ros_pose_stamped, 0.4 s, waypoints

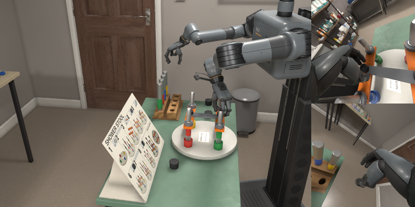R 430 -522 233, 0 -1 -100, 86 -51 0, 49, tips 17 14 124, 26 79 124, 6 80 125, -13 41 67. L 326 42 177, 2 0 -100, 30 -95 0, 41, tips 16 -19 123, 26 -75 124, 6 -76 124, -13 -42 61. Base. Camera 800 1314 916, -12 -88 -46, -99 15 -3
right_pose: {position: {x: 0.4302, y: -0.5217, z: 0.2335}, orientation: {x: 0.869, y: 0.494, z: -0.003, w: 0.002}}
right_gripper: {position: 0.0492}
right_thumb: {thumb_x: 0.0168, thumb_y: 0.0139, thumb_z: 0.1236}
right_index: {index_x: 0.0265, index_y: 0.0791, index_z: 0.1244}
right_middle: {middle_x: 0.0056, middle_y: 0.0802, middle_z: 0.1250}
right_ring: {ring_x: -0.0131, ring_y: 0.0405, ring_z: 0.0666}
left_pose: {position: {x: 0.3258, y: 0.0419, z: 0.1766}, orientation: {x: 0.988, y: 0.153, z: 0.008, w: 0.001}}
left_gripper: {position: 0.0405}
left_thumb: {thumb_x: 0.0165, thumb_y: -0.0187, thumb_z: 0.1231}
left_index: {index_x: 0.0261, index_y: -0.0750, index_z: 0.1244}
left_middle: {middle_x: 0.0056, middle_y: -0.0765, middle_z: 0.1244}
left_ring: {ring_x: -0.0134, ring_y: -0.0418, ring_z: 0.0611}
base: {forward: 0.0000, left: 0.0000, turn_left: 0.000}

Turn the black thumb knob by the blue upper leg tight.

right_pose: {position: {x: 0.4296, y: -0.5216, z: 0.2336}, orientation: {x: 0.869, y: 0.494, z: -0.003, w: 0.002}}
right_gripper: {position: 0.0488}
right_thumb: {thumb_x: 0.0168, thumb_y: 0.0138, thumb_z: 0.1236}
right_index: {index_x: 0.0267, index_y: 0.0796, index_z: 0.1248}
right_middle: {middle_x: 0.0056, middle_y: 0.0800, middle_z: 0.1250}
right_ring: {ring_x: -0.0133, ring_y: 0.0406, ring_z: 0.0663}
left_pose: {position: {x: 0.3250, y: 0.0448, z: 0.1764}, orientation: {x: 0.851, y: 0.525, z: 0.004, w: 0.001}}
left_gripper: {position: 0.0414}
left_thumb: {thumb_x: 0.0165, thumb_y: -0.0179, thumb_z: 0.1231}
left_index: {index_x: 0.0260, index_y: -0.0745, index_z: 0.1244}
left_middle: {middle_x: 0.0056, middle_y: -0.0759, middle_z: 0.1240}
left_ring: {ring_x: -0.0134, ring_y: -0.0407, ring_z: 0.0656}
